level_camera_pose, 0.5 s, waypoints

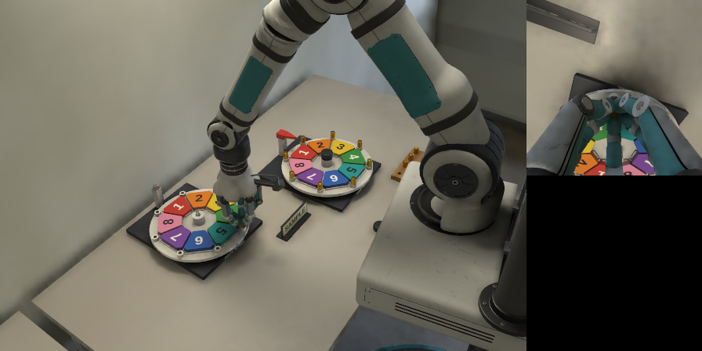R -114 831 865, 0 100 0, -95 0 -31, 6, tips 0 -10 146, 10 -3 146, 6 9 146, -7 9 146, -10 -4 146. Base. Camera 912, -5 63 77, 100 7 0
R472708466500600500405500469006t500500500i500500500m500500500r500500500l500500500 B500500500

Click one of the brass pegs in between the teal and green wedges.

R472709466500600500405500469020t500523484i467508472m481474474r519474474l532514472
